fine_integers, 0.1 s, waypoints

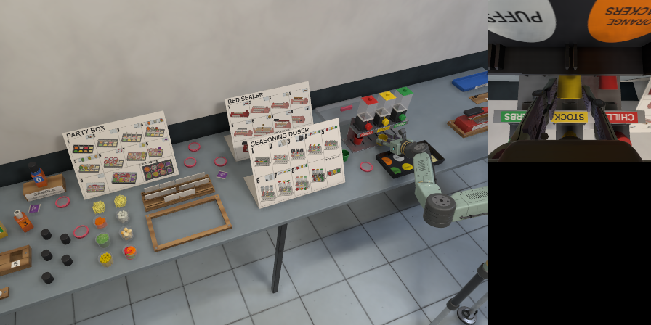R 792 162 834, 90 -1 -44, 1 100 0, 43. Base. Camera -238 1299 2107, 64 -25 -72, -36 -93 0
79227,16243,83428,105,20302,-74,4302,0,0,0

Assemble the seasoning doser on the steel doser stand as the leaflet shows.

81547,16245,82815,17,20331,-69,4020,5,-5,-1
